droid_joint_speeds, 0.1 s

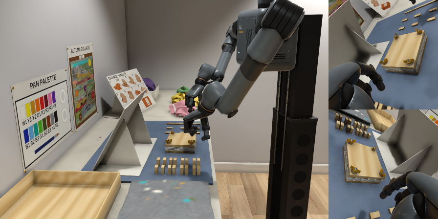R joints -32 85 -32 139 2 -25 47, 305 -230 130, 0 -1 -100, 82 58 -1, 49, tips 16 2 123, 28 91 125, 6 44 75, -13 41 67. L joints 68 86 -124 124 -26 -9 90, 375 187 131, 1 1 -100, -59 81 1, 35, tips 17 -11 112, 27 -82 114, 6 -44 75, -13 -40 66. Torso joints 797. Base. Camera 595 1338 557, -8 -96 -26, -100 9 -2

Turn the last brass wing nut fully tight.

done
